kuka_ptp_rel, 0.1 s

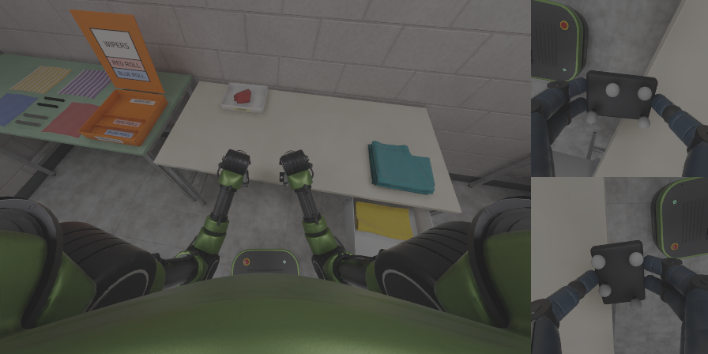R joints -21 -1 120 -17 -82 -156, 478 -102 932, 0 0 -100, -99 10 0, 44, tips 0 -30 145, 12 31 146, -12 32 146. L joints -21 -1 120 -17 -82 -156, 480 101 932, 0 0 -100, 99 10 0, 64, tips 0 41 145, 12 -40 146, -12 -40 146. Torso joints 657. Base. Head 0 62. Camera 97 -1 1644, 47 0 -88, 0 -100 0

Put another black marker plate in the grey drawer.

R: PTP_REL {A1 -0.02, A2 0.07, A3 -0.10, A4 -0.02, A5 0.00, A6 0.02}
R: GRIP(29.7)
L: PTP_REL {A1 0.07, A2 0.03, A3 -0.07, A4 0.06, A5 0.04, A6 -0.04}
L: GRIP(49.9)
SET_base({forward -24.0, left -10.5, turn_left -1.48})
